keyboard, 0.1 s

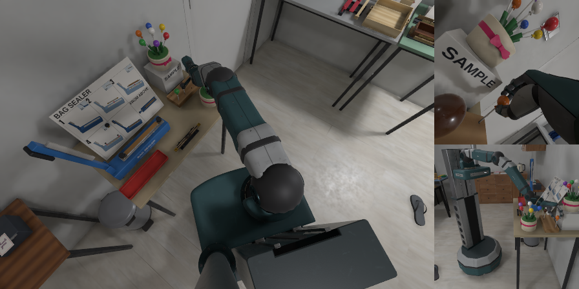R -164 825 855, -11 84 53, -41 -52 75, 23, tips 16 30 125, 22 69 127, 4 67 127. Camera 938, 0 91 42, 100 0 0

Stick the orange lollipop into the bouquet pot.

> x15
